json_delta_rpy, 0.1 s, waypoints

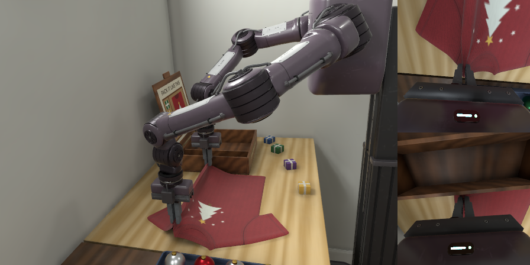R 502 -60 61, -1 0 -100, -100 -1 1, 4. L 503 327 61, 0 0 -100, -100 0 0, 7. Base. Camera 185 1066 604, 28 -90 -33, -96 -27 -8

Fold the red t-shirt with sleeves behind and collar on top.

{"right": {"position": {"x": 0.0, "y": 0.0, "z": 40.0}, "rotation": {"roll": 0.3, "pitch": -0.3, "yaw": -0.4}, "grip": 0.06}, "left": {"position": {"x": 0.0, "y": 0.0, "z": 40.0}, "rotation": {"roll": -0.2, "pitch": -0.2, "yaw": 0.3}}, "base": {"forward": -0.3, "left": -0.4, "turn_left": 0.0}}
